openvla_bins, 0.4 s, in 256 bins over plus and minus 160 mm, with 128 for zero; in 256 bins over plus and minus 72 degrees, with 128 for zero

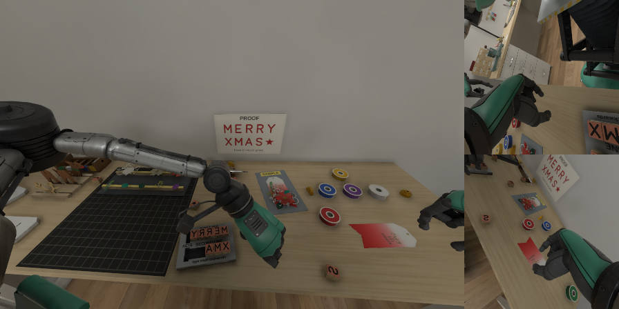R 434 165 320, 4 81 58, -47 -50 73, 18, tips 15 24 124, 16 70 126, 6 44 74, -10 40 66, -22 39 60. L 74 227 368, 25 68 70, -63 -44 64, 22, tips 15 -21 124, 16 -72 126, 6 -44 74, -10 -40 66, -21 -39 59. Base. Head 17 29. Camera 471, -3 -82 -57

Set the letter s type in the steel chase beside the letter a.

128 128 128 128 128 128 49 128 128 128 128 128 128 128 128 128 128 128 128 128 128 128 208 135 118 112 93 118 58 128 128 128 128 128 128 128 128 128 128 128 128 128 128 128 128 128 128 128 128
